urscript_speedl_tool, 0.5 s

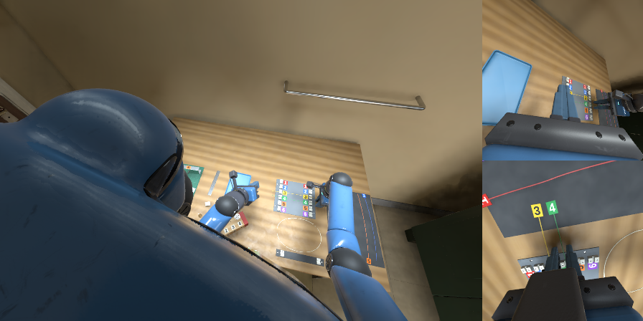R 377 843 323, -1 100 1, -20 0 -98, 16. L 65 714 355, 51 57 65, 85 -48 -24, 0. Base. Camera 869, 0 83 56, 100 0 0

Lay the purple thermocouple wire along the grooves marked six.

speedl(in_tool([0.085, 0.063, -0.056, -0.01, 0.01, 0.87]), a=5) # right
rq_move(148) # right
speedl(in_tool([0.000, 0.000, 0.000, 0.00, 0.00, 0.00]), a=5) # left
rq_move(255) # left
set_base([0.000, 0.000, 0.000])
